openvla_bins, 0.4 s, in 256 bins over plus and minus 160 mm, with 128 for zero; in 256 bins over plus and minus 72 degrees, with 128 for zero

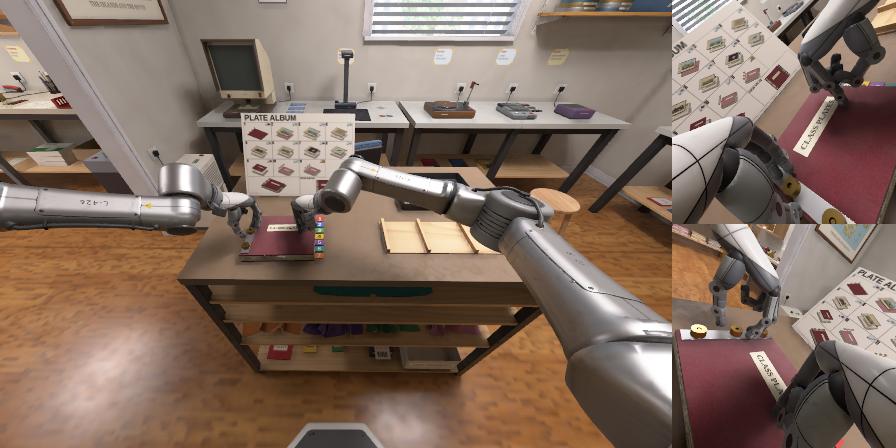R -107 17 685, -19 73 66, -63 -60 49, 0, tips 22 47 87, 19 50 134, 7 47 80, -11 44 72. L -262 13 672, -1 75 66, -45 59 -67, 34, tips 14 -25 134, 25 -75 135, 7 -76 135, -11 -43 71. Base. Head 0 42. Camera 515, 0 -74 -67

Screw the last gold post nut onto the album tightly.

128 128 128 128 128 128 0 128 128 128 128 131 129 128 128 128 128 128 128 128 128 129 128 66 73 66 129 125 128 128 132 128 128 132 128 128 128 128 128 128 128 128 128
